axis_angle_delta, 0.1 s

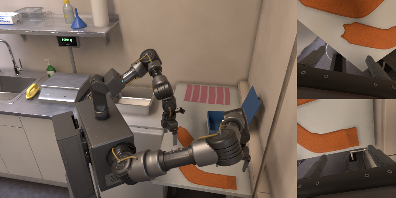R 547 -311 121, -5 4 -100, 80 -60 -7, 110. L 392 0 121, -1 -7 -100, -7 -100 7, 110. Base. Camera -115 -951 1055, 32 78 -54, 91 -40 -4

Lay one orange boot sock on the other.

right position: 0.9 -0.4 -0.8; gripper: 7.0
left position: 0.8 0.0 -0.8; rotation: -0.23 -0.22 -0.95 0.1; gripper: 7.0
base: 0.0 0.0 0.0
